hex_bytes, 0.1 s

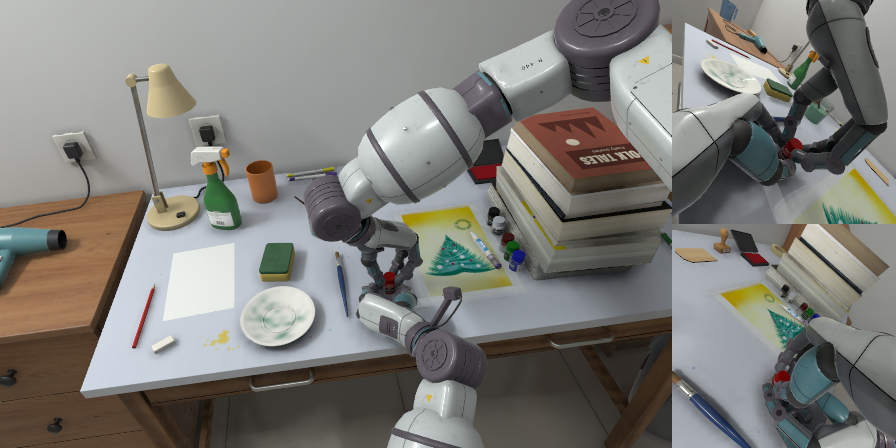R 54 664 640, -1 100 -1, 93 1 36, 15, tips 22 38 153, 34 73 154, 8 72 154. L 49 698 632, 15 43 89, 99 0 -16, 12, tips 23 -34 153, 24 -76 154, 9 -56 78. Camera 713, -5 63 77, 100 8 0

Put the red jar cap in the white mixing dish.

7FE8027F67FE7FA549FFF800800800800800800800800800800800800800800800FFF800800800800800800800800800
